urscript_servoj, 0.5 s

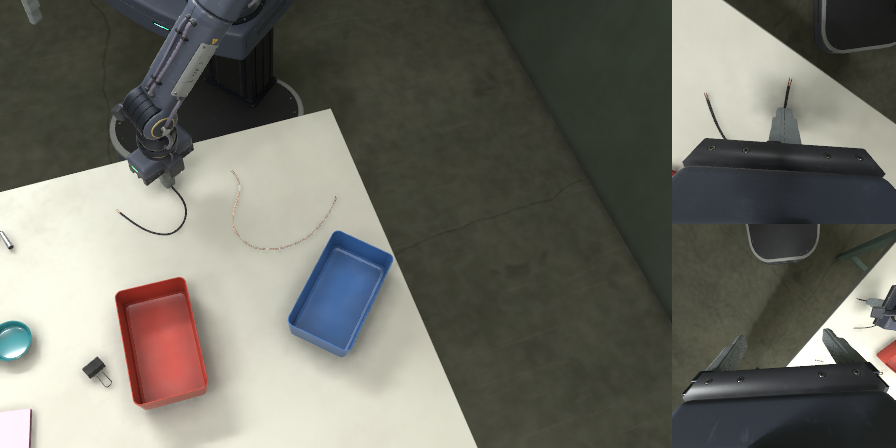R joints -43 28 -12 84 -11 79 35, 431 -25 283, 0 0 -100, 0 100 0, 110. L joints 17 39 7 104 -40 40 99, 453 279 12, 0 0 -100, -98 21 0, 0. Torso joints 498. Camera 924 818 1221, -42 -16 -89, -52 85 9
servoj([-0.7519, 0.4942, -0.2162, 1.4670, -0.1989, 1.3812, 0.6081]) # right
rq_move(0) # right
servoj([0.2916, 0.6793, 0.1307, 1.8198, -0.6977, 0.7018, 1.7223]) # left
rq_move(255) # left
set_torso([0.498])

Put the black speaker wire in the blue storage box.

servoj([-0.7522, 0.4938, -0.2162, 1.4679, -0.1991, 1.3807, 0.6085]) # right
servoj([0.2993, 0.5764, 0.1816, 1.8145, -0.6476, 0.8093, 1.6080]) # left
